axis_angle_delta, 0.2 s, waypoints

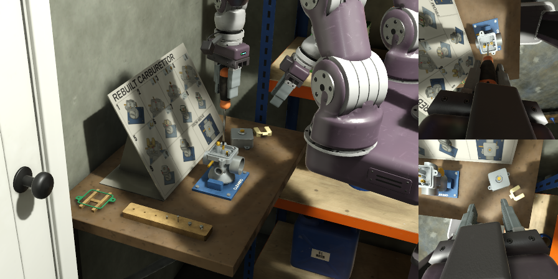R 402 -259 176, 45 22 -87, 43 -90 -1, 51. L 434 -34 270, 0 1 -100, -97 22 1, 32. Base. Camera -231 1104 852, 46 -74 -48, -84 -54 3

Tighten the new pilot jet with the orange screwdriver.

right position: 0.0 0.0 0.0
left position: 0.0 0.0 0.0; rotation: -0.01 0.02 -1.00 28.6; gripper: 2.8
base: 0.0 0.0 0.0
